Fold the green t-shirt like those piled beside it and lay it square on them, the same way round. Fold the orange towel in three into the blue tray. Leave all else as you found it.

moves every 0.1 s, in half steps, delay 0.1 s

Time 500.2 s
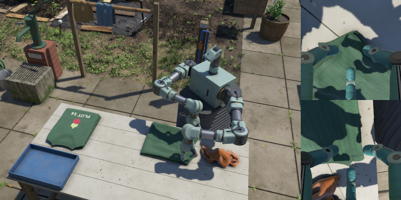C543 R576866567501600500583499555050t500467647i528516647m472517647e521803611 L560866514500600500444500417050t500533646i528484647m471483647e631802504

R488514494498474501500 L492512516500524500500
R490512497498478501500 L495512513500522500500
R494512499500480500500 L496510512500518500500
R496508501500486500500 L497508510500514500500
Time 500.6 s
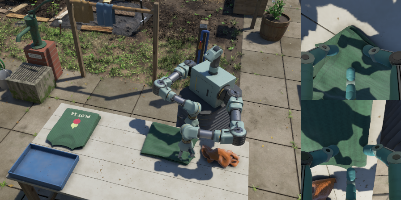C543 R573868566500600500575500567050t500467647i528516647m472517647e520804611 L559868516500600500433500426050t500533646i528484647m471483647e628802505

R498506501500490500500 L497504507498510501500
hold
hold
hold
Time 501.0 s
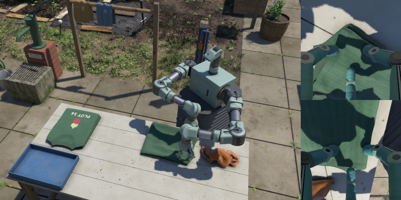C543 R573870565500600500571500571050t500467647i528516647m472517647e520804611 L558870517499600499429499429050t500533646i528484647m471483647e628803505

hold
R500500503 L502500503
R500508503 L501508504
R501516502 L499516506502500499500
R501522502 L499522506
R501520502 L499522506
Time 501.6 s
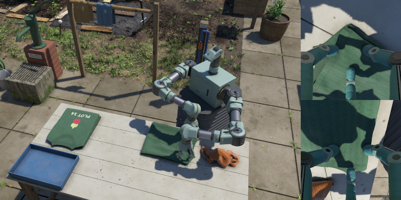C543 R573871565500600500571500571050t500467647i528516647m472517647e520805611 L559871517500600500429499429050t500533646i528484647m471483647e628804505

R500516503 L499518506
R501510502 L500510503
R500508503
R501506502
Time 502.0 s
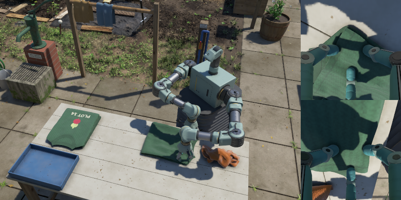C543 R573874565500600500571500571050t500467647i528516647m472517647e520807611 L558874518500600500429500429050t500533646i528484647m471483647e627806505

R500506503 L501500502
L501502502
R500504503 Lt500501500
L500502503
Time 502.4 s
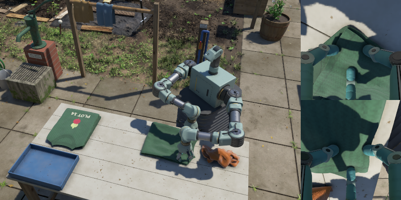C543 R573875565500600500571500571050t500467647i528516646m472517647e520808611 L558875518500600500429500429050t500533646i528484647m471483647e627806505

L500502503m500500499
hold
R500504503 L501502502
Lt500500501
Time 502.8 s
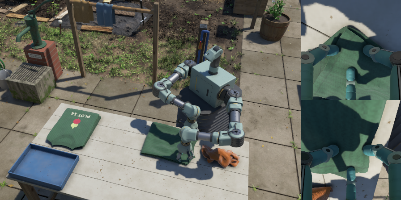C543 R573875565500600500571500571050t500467647i528516646m472517646e520808611 L558875518500600500429500429050t500533646i528484646m471483646e627806505

Rt500499500m499499500
Lm500500501
Ri501500501
hold
Rm499500501 Lt500501500
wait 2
Rt500504500i496497500m504497500 L501502504t500495500i496502500m504503500
R497504500m505497500
R496504498t500504500i496497500 L500504507t500495500i496502500m504503500
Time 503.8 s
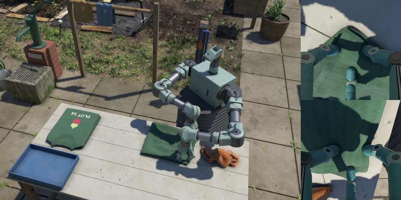C543 R573875565500600500571500571047t500468646i527516647m473516647e520808611 L558875518500600500429500429047t500531647i527484646m472484647e627806505

R496504498t500505500i495498500m505497500 L499504508t500494500i496502500m504503500
R496504498t500505500i496498500m505497500 L499502508t500494500i496502500m505503500
R496504498t500505500i495497500m505497500 L499502508t500494500i496503500
R496504498t500505500m505497500 L500504510t500494500i496503500m505503500
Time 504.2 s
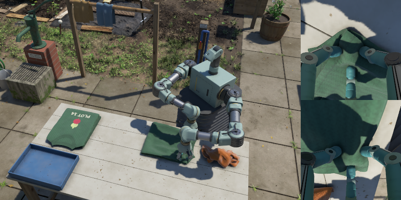C543 R572875564500600500571500571038t500473647i524514647m477514647e520808611 L558875519500600500429500429037t500526647i523487647m476486647e626807505

R496504498t500505500i495497500m505496500 L500504510499502498500t500493500i495503500m505503500
R495504496t500505500i495497500m506496499 L500504510t500493499i495502500m505503500
R493504497t500506500i495497500m506495499 L500502510t500493499i495503500m505503500
R493504497t500506500i494497499m506495499 L499504508t500493499i494503499m505503499
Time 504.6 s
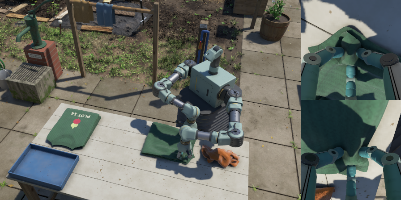C543 R572875564500600500571500571030t500477647i521512647m481512648e520808611 L558875520500600500429500430027t500519647i519489647m479488647e626806505

R493504497t500506499i494496499m506496499 L499504508i494503499m506503499
Rt500506499i494496499m502498499 L499504508t500494500i494503500
R493506497t500506500i498498499 L499504508t500494500i494503500m505503500
R493504497t500506500i499499499 L500504510t500499499i494503499m505503500
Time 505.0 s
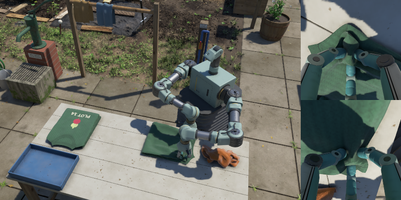C543 R571875563500600500571500571023t500483647i518511648m482511648e520808611 L557875521500600500429500430018t500514647i516491648m483490647e625806505

R492504496t500502499i497498499m502498499 L500504510t500500499i497501499m505503500
Rt500512493i482488491m517489491 L500504510m506503499
Rt500523485i468480478m531481478 Lm506503499
R498504501497500500500t500530478i461476465m538477466 Lt500494498i491504496m507504497
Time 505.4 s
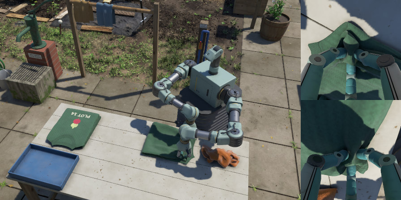C543 R570875562500600500571500571012t500488645i512509645m488508645e520808611 L557875522500600500429500430016t500515647i516493648m486492647e625806505

Rt500528480i466479468m534480469 Lt500482490i475513484m522512485
Rt500527481i467480469m533480470 Lt500471481i463520470m534519471
R498504501500500500500i468480470 L500502503t500469477i462522464m536521465
L500502503t500470479i465522466m534520467
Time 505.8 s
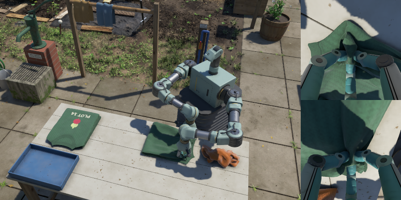C543 R570875562500600499571500571008t500490644i510507644m489507644e520808611 L557875522500600500429500430006t500511645i509493645m491494645e625806505

hold
L500504503
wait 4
R498500501 L500500503
R497496502 L497494502
R495488503 L495488503
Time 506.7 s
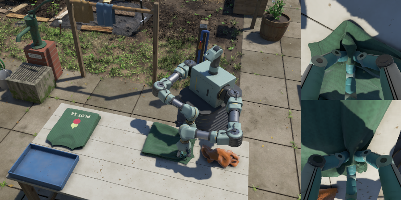C543 R570875562500600500571500571008t500490644i510507644m489507644e520808611 L557876522500600500429500430006t500511645i509493645m491494645e625807505

R492482506 L491480504
R492474506 L491472504
R489470505 L489468505500498500500t500472480
R491468504 L490466507
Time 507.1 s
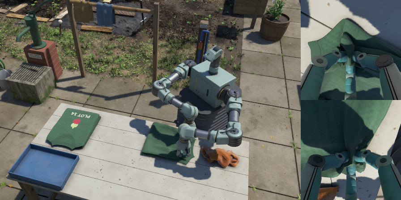C543 R569873562500600500571500571006t500490644i509507644m490506644e519806612 L556873522500600500429500430005t500510645i508493645m491494645e624805505

R492470506 L492468506
R493474505 L493474505i466521467
R495480503 L495482503
L497488502
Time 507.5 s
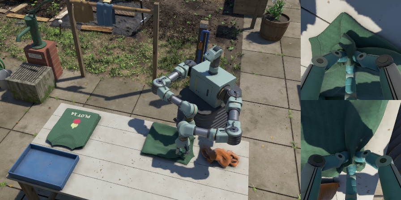C543 R567869563500600500571500571006t500490644i509507644m490506644e518803613 L555869523501600500429500429005t500510645i508493645m491494645e622803506

R500494503
hold
hold
L503500500501500502500
L504502499
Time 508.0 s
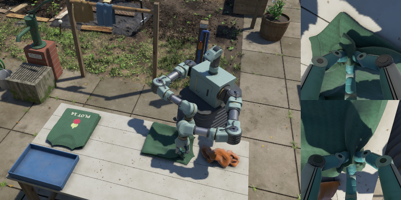C543 R567867563500600500571500571006t500490644i509507644m490506644e518802613 L554867523501600500429500429005t500510645i508493645m491494645e622802506

L510508497504500502500
L512510496504500502500
L514514495505500504500
L513514494505500504500
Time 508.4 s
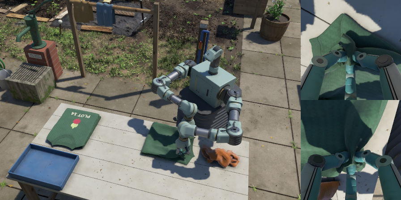C543 R567867563500600500571500571006t500490644i509507644m490506644e518802613 L555869522499600502429501429005t500510645i508493645m491494645e624803505

L513512494
L509506496504500502500
L506502498
hold
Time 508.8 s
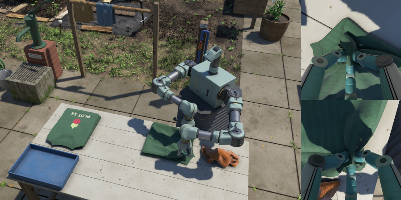C543 R567868563500600500571500571006t500490644i509507644m490506644e518802613 L557871521498600504429502430005t500510645i508493645m491494645e627805505

hold
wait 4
Lt500474481i468520469m532519469
Lt500489491i482512484m518511484
L501498502t500514500i509497499m492496499
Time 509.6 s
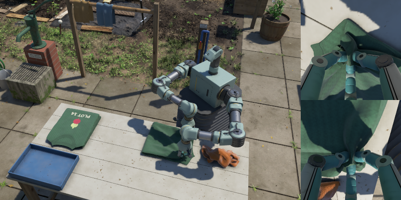C543 R567868563500600500571500571006t500490644i509507644m490506644e518802613 L558871520498600505429502430005t500510645i508493645m491494645e628806504

Lt500529502i525487502m476486502
L502498499501500502500t500530503i528484502m473484503
L502498499t500519502
L503498498t500506500i508495500m492495500
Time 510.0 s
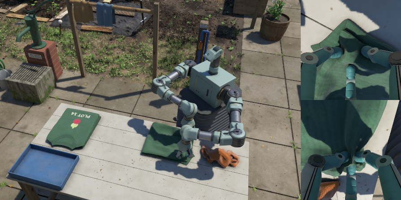C543 R567868563500600500571500571006t500490644i509507644m490506644e518802613 L558872520497600506429502429057t500539646i531482646m469482646e628806504

L503498498501500502500t500499500i501500500
L503498498t500499500m501500500
L500498497503500500500t500499500m501501500
L500498497503500500500
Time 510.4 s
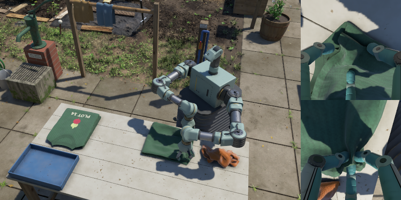C543 R567868563500600500571500571006t500490644i509507644m490506644e518802613 L558872519497600506429502429065t500540647i535480646m465479646e629806504

L502498496504500502500
L503498498
L505500497
L503500498501500502500
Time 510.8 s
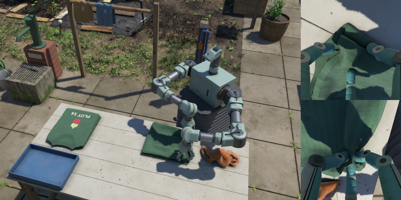C543 R567868563500600500571500571006t500490644i509507644m490506644e518802613 L558872518496600508429503430064t500540646i535480646m465480646e630807504

L503500498501500502500
L503498498
L503498498501500502500
hold
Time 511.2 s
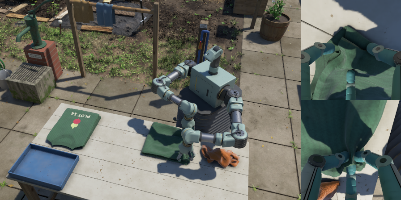C543 R567868563500600500571500571006t500490644i509507644m490506644e518802613 L559872517495599509429503430064t500540646i535480646m466480646e631807504

L502498499503500500500
hold
hold
hold
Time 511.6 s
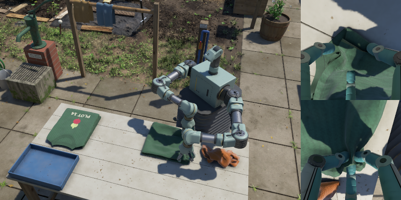C543 R567868563500600500571500571006t500490644i509507644m490506644e518802613 L559873517495599510429503430064t500540646i535480646m466480646e632808504

hold
L501502504
L499506506
L497512507
L496512508
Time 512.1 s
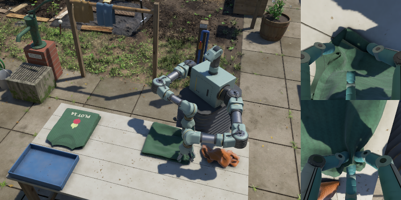C543 R567868563500600500571500571006t500490644i509507644m490506644e518802613 L559873517495599511429504430064t500540646i535480646m466480646e632808504

L496512508
L496508505
L498506504
L500506503
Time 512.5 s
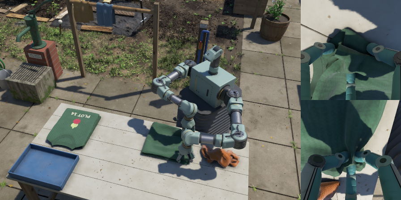C543 R567868563500600500571500571006t500490644i509507644m490506644e518802613 L558876518495599511429504430064t500540646i535480646m466480646e631809504

L501506504
L501506504
hold
Lm499500501
